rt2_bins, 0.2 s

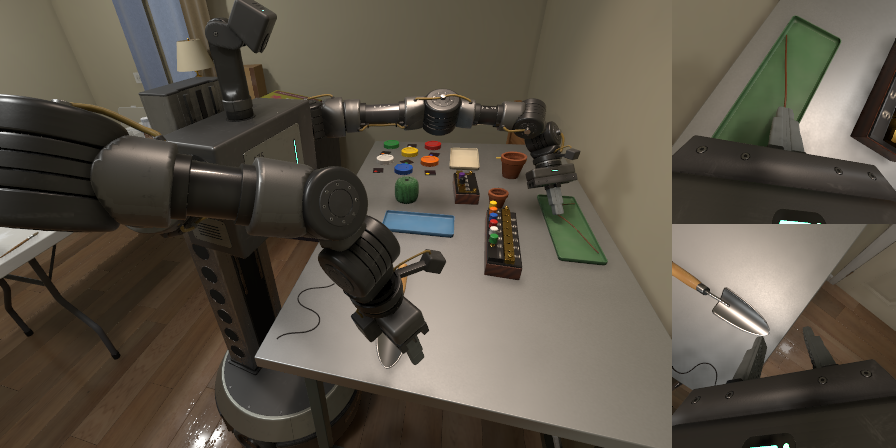R 531 -275 123, 19 26 -95, 85 -52 2, 52. L 765 371 37, 35 -53 -78, -88 -48 -7, 0. Base. Camera 632 -617 573, -42 73 -54, 89 45 -8

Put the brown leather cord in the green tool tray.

0 128 128 128 128 128 128 135 127 127 121 130 129 128 255 128 128 128
